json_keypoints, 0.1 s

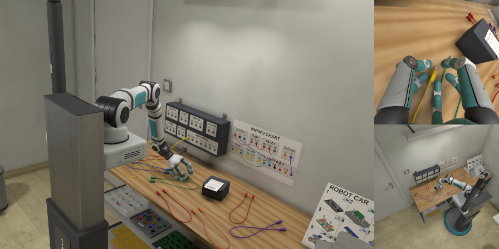R 638 92 789, 40 -65 -65, -92 -33 -23, 41, tips 0 -28 147, 27 -9 146, 17 23 147, -15 25 146, -26 -10 146. Base. Camera -549 -986 1688, 68 65 -34, 71 -70 9
{"arm": {"points": [590.1, 170.4, 867.1, 666.0, 102.5, 796.5, 610.0, 82.4, 782.2], "thumb": [0.0, -28.4, 146.7], "index": [27.0, -9.0, 146.5], "middle": [16.8, 23.1, 146.7], "ring": [-15.0, 24.7, 146.1], "little": [-26.0, -10.0, 145.9]}, "base": [0.0, 0.0, 0.000]}

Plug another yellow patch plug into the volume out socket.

{"arm": {"points": [589.3, 169.4, 863.1, 668.0, 102.1, 793.9, 606.9, 80.0, 778.2], "thumb": [0.0, -32.3, 146.6], "index": [31.0, -10.0, 146.5], "middle": [19.3, 26.6, 146.7], "ring": [-22.5, 19.2, 148.6], "little": [-31.1, -5.0, 148.9]}, "base": [0.1, 0.0, 0.000]}
